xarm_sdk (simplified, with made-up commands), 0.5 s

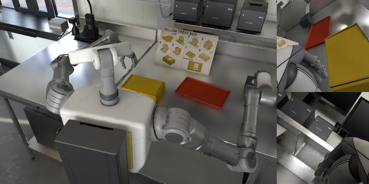R 704 -622 179, 77 -1 -64, 64 -1 77, 0, tips 17 43 134, 25 56 135, 6 58 135, -11 54 131. L 703 143 143, 0 0 -100, -15 99 0, 30, tips 15 -28 134, 25 -74 135, 6 -73 135, -11 -75 131. Base. Camera -537 -280 973, 75 22 -62, 27 -96 -1
right.set_servo_cartesian([703.6, -622.4, 178.8, 129.7, 0.0, 89.2])
right.set_gripper_position(0)
right.move_thumb(17.3, 42.9, 133.9)
right.move_index(24.7, 56.5, 135.0)
right.move_middle(6.5, 58.5, 135.4)
right.move_ring(-11.1, 53.7, 131.3)
left.set_servo_cartesian([703.2, 143.1, 143.4, 180.0, 0.0, -171.3])
left.set_gripper_position(243)
left.move_thumb(14.8, -27.6, 134.1)
left.move_index(25.0, -73.7, 135.4)
left.move_middle(6.3, -73.4, 135.3)
left.move_ring(-11.2, -74.6, 131.4)
base.move(0.0, 0.0, 0.0)

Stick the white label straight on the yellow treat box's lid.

right.set_servo_cartesian([685.7, -498.8, 191.1, 137.4, 0.8, 86.4])
right.move_thumb(17.2, 45.5, 132.8)
right.move_index(24.4, 54.7, 134.3)
right.move_middle(6.4, 57.6, 134.4)
right.move_ring(-11.0, 54.5, 131.7)
left.set_servo_cartesian([703.4, 143.9, 143.2, 180.0, 0.0, -171.3])
left.set_gripper_position(241)
left.move_thumb(14.4, -28.0, 134.1)
left.move_index(25.3, -73.7, 135.8)
left.move_middle(6.3, -73.8, 135.6)
base.move(0.1, 0.0, 0.0)
